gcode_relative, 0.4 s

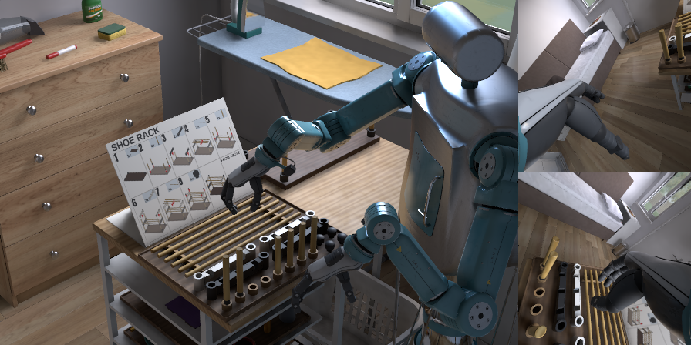R 548 -103 208, 0 -1 -100, 100 -8 0, 31, tips 15 24 125, 24 70 126, 6 69 125. L 443 310 234, 0 0 -100, -100 0 0, 96, tips 15 12 123, 21 -106 124, 4 -106 125. Base. Camera 811 1601 1362, -15 -84 -52, -98 17 0

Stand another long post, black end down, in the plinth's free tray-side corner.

T1 G91 G1 X34.5 Y72.7 Z11.7 A-0.1 B-0.2 C2.1 S30.8
